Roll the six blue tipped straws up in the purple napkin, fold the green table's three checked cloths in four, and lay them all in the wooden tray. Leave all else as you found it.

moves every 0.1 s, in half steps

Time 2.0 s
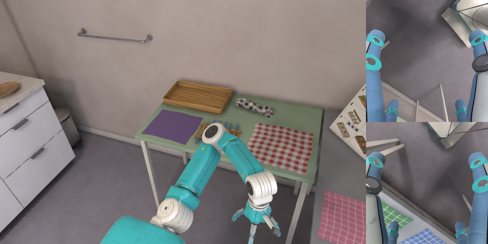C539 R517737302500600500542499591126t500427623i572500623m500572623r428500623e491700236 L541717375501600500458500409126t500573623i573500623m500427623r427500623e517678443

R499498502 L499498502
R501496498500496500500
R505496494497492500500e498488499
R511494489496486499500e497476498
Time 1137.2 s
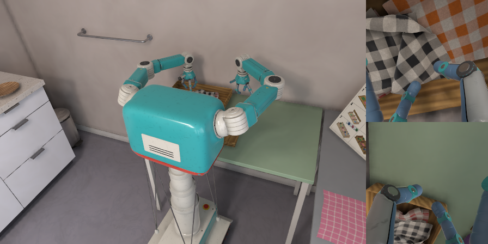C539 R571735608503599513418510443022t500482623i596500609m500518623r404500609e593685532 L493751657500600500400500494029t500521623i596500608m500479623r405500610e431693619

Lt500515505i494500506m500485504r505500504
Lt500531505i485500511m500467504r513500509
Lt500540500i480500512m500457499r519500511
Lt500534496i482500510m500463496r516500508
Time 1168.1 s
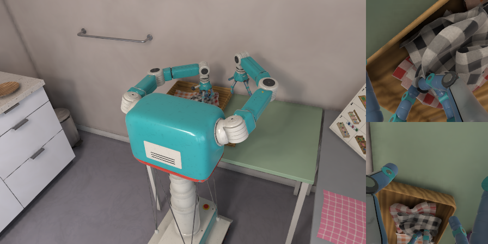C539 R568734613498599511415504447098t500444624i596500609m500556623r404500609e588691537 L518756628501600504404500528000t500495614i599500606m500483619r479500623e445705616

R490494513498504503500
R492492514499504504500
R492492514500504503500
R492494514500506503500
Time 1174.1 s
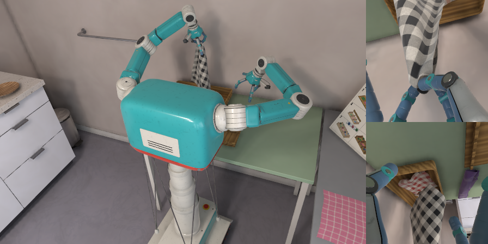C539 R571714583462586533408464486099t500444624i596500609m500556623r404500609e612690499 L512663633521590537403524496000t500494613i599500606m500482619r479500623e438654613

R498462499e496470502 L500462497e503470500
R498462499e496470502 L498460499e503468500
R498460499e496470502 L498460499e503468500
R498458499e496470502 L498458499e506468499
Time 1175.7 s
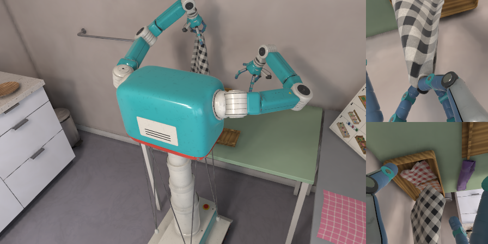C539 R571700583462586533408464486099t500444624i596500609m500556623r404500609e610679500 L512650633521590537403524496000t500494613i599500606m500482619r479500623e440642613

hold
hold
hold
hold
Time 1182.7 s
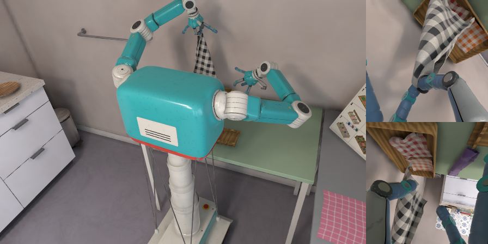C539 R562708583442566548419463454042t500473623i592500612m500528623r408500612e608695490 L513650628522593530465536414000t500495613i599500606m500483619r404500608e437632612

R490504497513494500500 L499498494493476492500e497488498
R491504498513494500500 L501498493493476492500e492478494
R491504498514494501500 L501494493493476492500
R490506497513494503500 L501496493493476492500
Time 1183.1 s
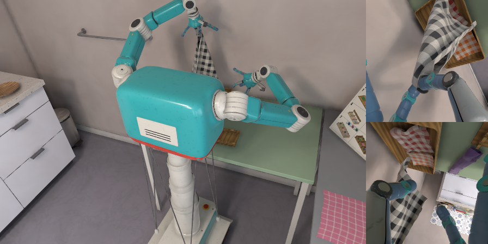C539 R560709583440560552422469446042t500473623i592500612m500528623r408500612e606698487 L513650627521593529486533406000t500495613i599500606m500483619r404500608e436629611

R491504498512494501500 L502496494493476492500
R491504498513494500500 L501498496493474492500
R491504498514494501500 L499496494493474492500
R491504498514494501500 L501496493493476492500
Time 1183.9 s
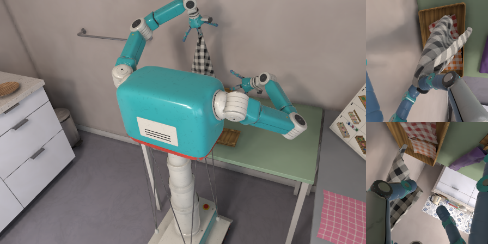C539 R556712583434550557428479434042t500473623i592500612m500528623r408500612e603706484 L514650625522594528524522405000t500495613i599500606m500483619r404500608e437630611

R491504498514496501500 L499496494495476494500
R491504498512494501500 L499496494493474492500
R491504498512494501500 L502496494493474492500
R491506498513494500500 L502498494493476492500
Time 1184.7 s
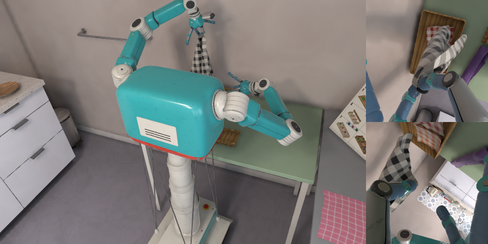C539 R553714583429538559433491426042t500473623i592500612m500528623r408500612e598712481 L515650623522594527556510418000t500495613i599500606m500483619r404500608e437629610

R498500499503498500500 L500498497
R498498499 L500498500498498499500
L500496497
hold
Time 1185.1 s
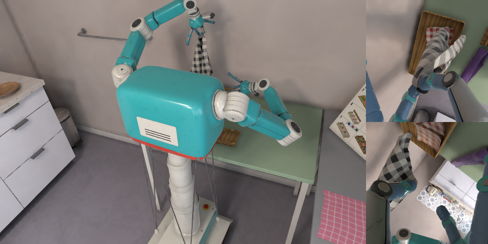C539 R553715583429538559434492425042t500473623i592500612m500528623r408500612e598713481 L515650623522594526558509419000t500495613i599500606m500483619r404500608e437629611

hold
hold
hold
hold
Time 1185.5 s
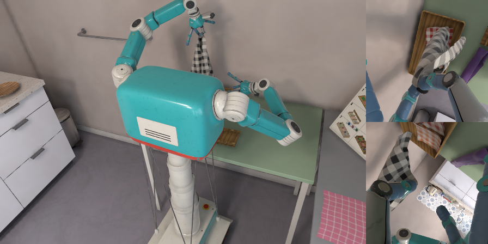C539 R553715583429538559434492425042t500473623i592500612m500528623r408500612e598713481 L515650623522594526558509419000t500495613i599500606m500483619r404500608e437629611

hold
hold
hold
hold
hold
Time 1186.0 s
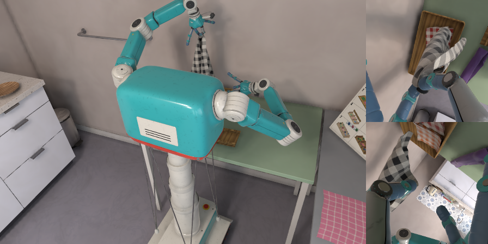C539 R553715583429538559434492425042t500473623i592500612m500528623r408500612e598713481 L515650623522594526558509419000t500495613i599500606m500483619r404500608e437629611

hold
hold
hold
hold
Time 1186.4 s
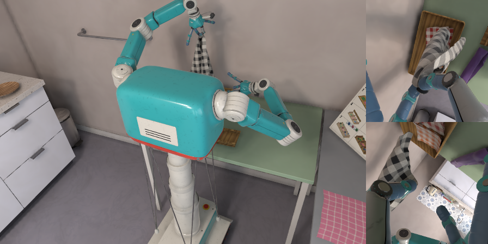C539 R553715583429538559434492425042t500473623i592500612m500528623r408500612e598713481 L515650623522594526558509419000t500495613i599500606m500483619r404500608e437629611

hold
hold
hold
hold
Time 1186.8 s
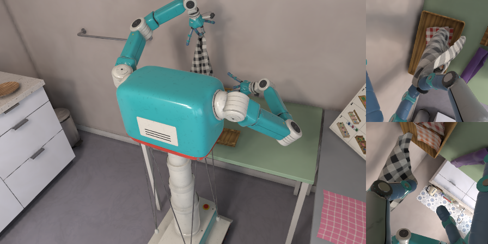C539 R553715583429538559434492425042t500473623i592500612m500528623r408500612e598713481 L515650623522594526558509419000t500495613i599500606m500483619r404500608e437629611

hold
hold
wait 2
R493496502
R487494507
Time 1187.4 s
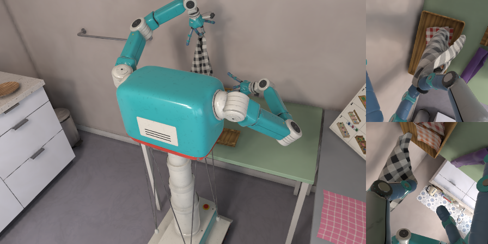C539 R552714583429538559434492425042t500473623i592500612m500528623r408500612e598713482 L515650623522594526558509419000t500495613i599500606m500483619r404500608e437629611

R479490511
R473488515500502500500
R468486518
R465486519
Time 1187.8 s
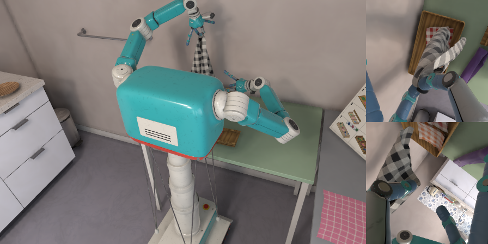C539 R547713587429538560433492426042t500473623i592500612m500528623r408500612e597713486 L515650623522594526558509419000t500495613i599500606m500483619r404500608e437629611

R464486520
R466486521
R470488520
R472490516
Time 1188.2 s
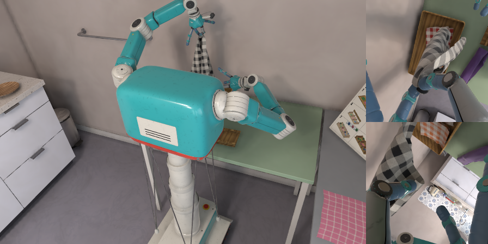C539 R540710592429538560433492426042t500473623i592500612m500528623r408500612e595713493 L515650623522594526558509419000t500495613i599500606m500483619r404500608e437629611

R479490511
R484492508
hold
hold
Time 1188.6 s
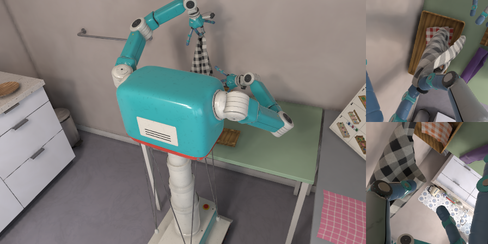C539 R536709594429538560433492426042t500473623i592500612m500528623r408500612e594712496 L515650623522594526558509419000t500495613i599500606m500483619r404500608e437629611

hold
R497496500
R492494504
R488494509
R487494510
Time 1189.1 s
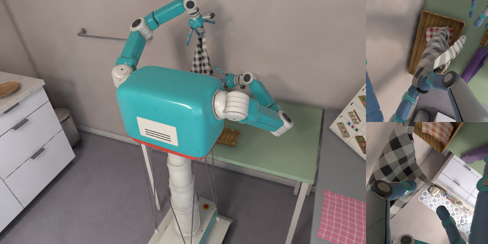C539 R535709596429538560433492426042t500473623i592500612m500528623r408500612e593712498 L515650623522594526558509419000t500495613i599500606m500483619r404500608e437629611

R486494512
R483492512
R483492512
R485494513
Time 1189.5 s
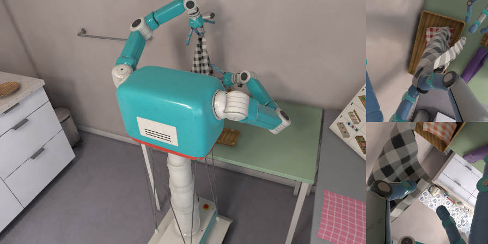C539 R532708599429538560433492426042t500473623i592500612m500528623r408500612e592712502 L515650623522594526558509419000t500495613i599500606m500483619r404500608e437629611

R486494512
R485494509
R489494507499500502500
R491494505
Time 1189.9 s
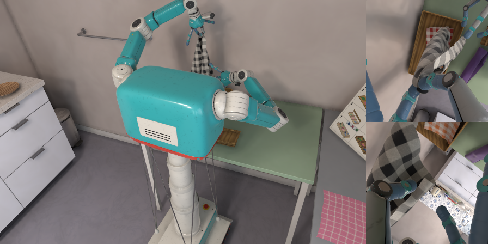C539 R529707601429537560433491426042t500473623i592500612m500528623r408500612e590711505 L515650623522594526558509419000t500495613i599500606m500483619r404500608e437629611

hold
hold
hold
hold
R497500500
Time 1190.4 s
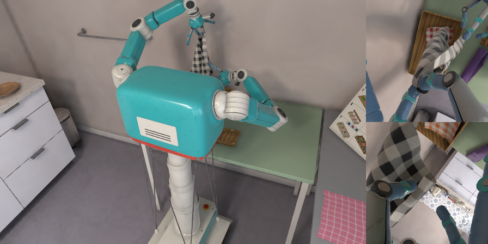C539 R528707602429537559433491426042t500473623i592500612m500528623r408500612e590711506 L515650623522594526558509419000t500495613i599500606m500483619r404500608e437629611

R495500504
R492502507
R489504507501500498500
R488504509
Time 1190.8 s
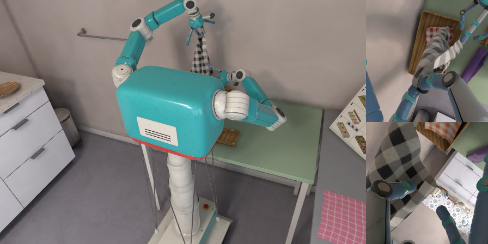C539 R527708603429538559434492426042t500473623i592500612m500528623r408500612e589711507 L515650623522594526558509419000t500495613i599500606m500483619r404500608e437629611

R488504509
R487506510
R487506510
R488504509
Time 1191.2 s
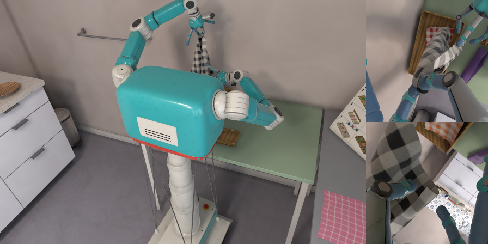C539 R525710606429538560433492426042t500473623i592500612m500528623r408500612e587712509 L515650623522594526558509419000t500495613i599500606m500483619r404500608e437629611

R488502509
R492502507
R495502504
hold
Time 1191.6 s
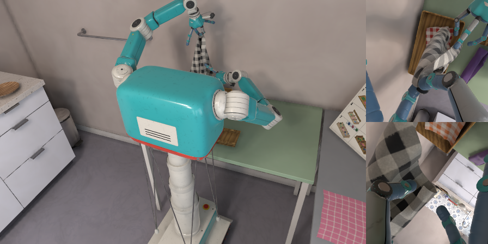C539 R523711608429538560433492426042t500473623i592500612m500528623r408500612e585712511 L515650623522594526558509419000t500495613i599500606m500483619r404500608e437629611

hold
R498496499
hold
Rt500501500m500498500
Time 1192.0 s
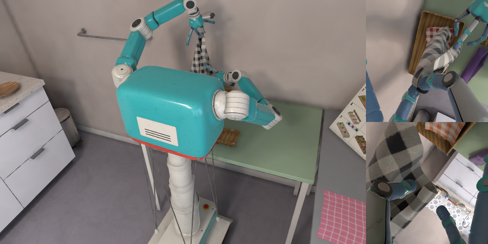C539 R523711608429538560433492426042t500473623i592500612m500528623r408500612e585712511 L515650623522594526558509419000t500495613i599500606m500483619r404500608e437629611

Rt500505500m500494500
hold
Rt500505500m500494500
Rt500505500m500494499
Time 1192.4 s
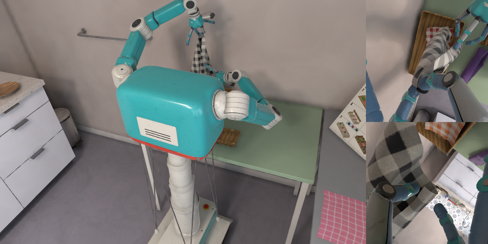C539 R523711608429538560433492426030t500478623i592500612m500522624r408500612e585712511 L515650623522594526558509419000t500495613i599500606m500483619r404500608e437629611

Rt500505500m500494499
Rt500505500m500494500
Rt500505500
Rt500505500m500495500
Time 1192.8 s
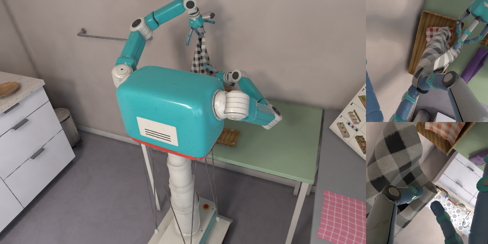C539 R523711608429538560433492426017t500485623i592500612m500516623r408500612e585712511 L515650623522594526558509419000t500495613i599500606m500483619r404500608e437629611

Rt500505500m500495500
Rt500505500m500494500
Rt500505500m500495500
Rt500505500m500494500
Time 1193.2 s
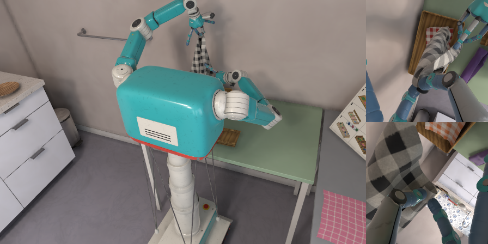C539 R523711608429538560433492426005t500491623i592500612m500510624r408500612e585712511 L515650623522594526558509419000t500495613i599500606m500483619r404500608e437629611

Rt500505500m500494500
Rt500505500m500494499
Rt500505500m500493501
Rt500505500m500493501
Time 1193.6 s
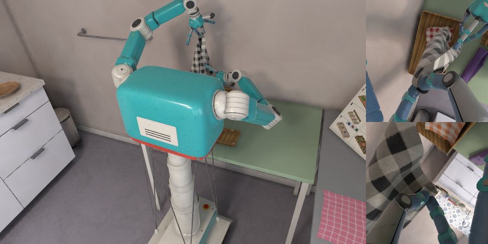C539 R523711608429538560433492426000t500495624i592500612m500506625r408500612e585712511 L515650623522594526558509419000t500495613i599500606m500483619r404500608e437629611

Rt500506499m500492499
Rt500507496i503500497m500487495r497500497
Rt500515490i501500499m500475486r499500499
Rt500522484i499500501m500464475r501500501
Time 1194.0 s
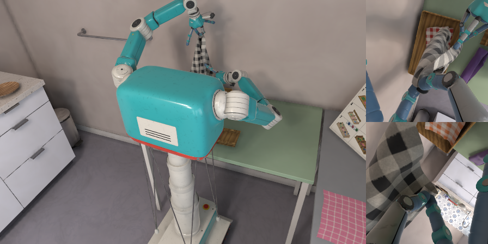C539 R523711608429538560433492426000t500497624i591500613m500504627r409500613e585712511 L515650623522594526558509419000t500495613i599500606m500483619r404500608e437629611

Rt500525481i497500502m500460469r503500502
Rt500524482i496500503r504500503
Ri496500503r504500503
Ri495500504r505500504
Ri497500502r503500502
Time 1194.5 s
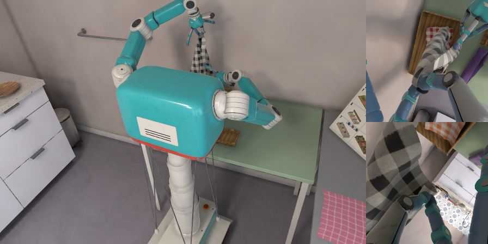C539 R523711608429538560433492426000t500497624i586500617m500503627r414500617e585712511 L515650623522594526558509419000t500495613i599500606m500483619r404500608e437629611

hold
Ri499500500r501500500
Ri498500501r502500501
Ri497500502r503500502
Ri496500502r504500502
Ri497500502
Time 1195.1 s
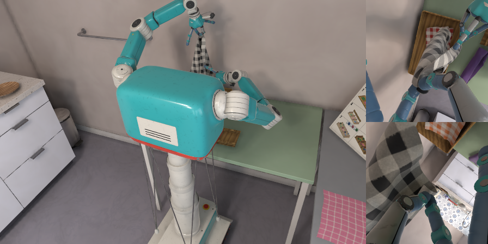C539 R523711608429538560433492426000t500497624i582500619m500503627r418500619e585712511 L515650623522594526558509419000t500495613i599500606m500483619r404500608e437629611

Rr502500501
Ri499500500r502500501
Ri500500499r503500501
Ri500500499r502500501
Ri497500501r502500501
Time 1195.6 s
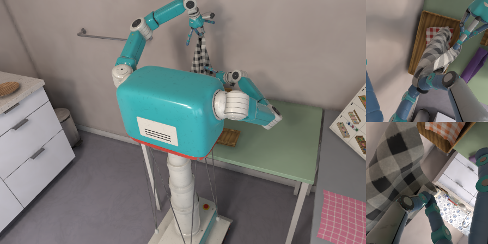C539 R523711608429538560433492426000t500497624i579500620m500503627r423500621e585712511 L515650623522594526558509419000t500495613i599500606m500483619r404500608e437629611

Ri496500502r502500501
hold
Rr501500500
hold
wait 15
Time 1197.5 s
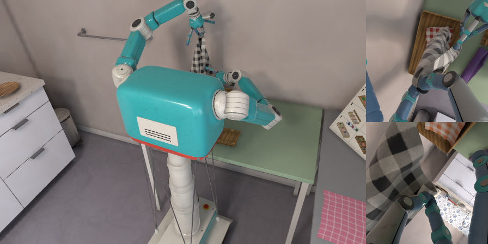C539 R523711608429538560433492426000t500497624i575500622m500503627r424500622e585712511 L515650623522594526558509419000t500495613i599500606m500483619r404500608e437629611

R501498496504500501500t500522483m500462470
R502498494507500501500t500510490i506500497m500476483r494500497
R503498492512500501500t500487499i514500492m500500494r488500494
R506498492513500503500t500478500i516500490m500524498r484500491
